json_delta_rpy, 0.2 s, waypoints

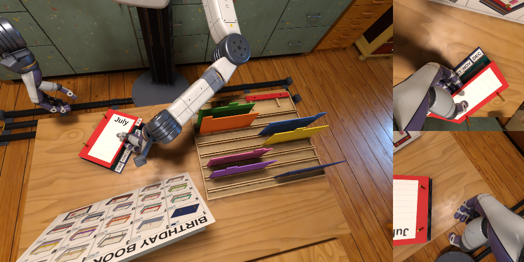R 528 -153 102, -16 59 -79, 67 -52 -53, 31, tips 15 24 124, 21 70 125, 4 70 125, -13 71 121, -27 73 109. L 621 43 60, -21 -92 -32, -21 -28 94, 29, tips 15 -26 124, 21 -67 126, 4 -72 126, -13 -69 121, -28 -70 109. Base. Camera 815 269 656, -40 3 -92, -11 99 8

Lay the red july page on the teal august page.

{"right": {"position": {"x": 0.6, "y": 0.3, "z": 0.0}, "thumb": {"thumb_x": 0.0, "thumb_y": 0.1, "thumb_z": 0.0}, "index": {"index_x": 0.0, "index_y": 0.1, "index_z": -0.1}, "little": {"little_x": 0.1, "little_y": 0.0, "little_z": 0.0}}, "left": {"position": {"x": 6.2, "y": 26.2, "z": 10.8}, "rotation": {"roll": 6.6, "pitch": -1.3, "yaw": -1.9}, "grip": 0.34, "thumb": {"thumb_x": 0.8, "thumb_y": -0.5, "thumb_z": -0.8}, "index": {"index_x": 0.0, "index_y": 0.0, "index_z": -1.0}, "middle": {"middle_x": -0.5, "middle_y": -8.1, "middle_z": 1.2}, "ring": {"ring_x": 0.0, "ring_y": 1.0, "ring_z": 0.0}, "little": {"little_x": 0.1, "little_y": 0.7, "little_z": 0.0}}}
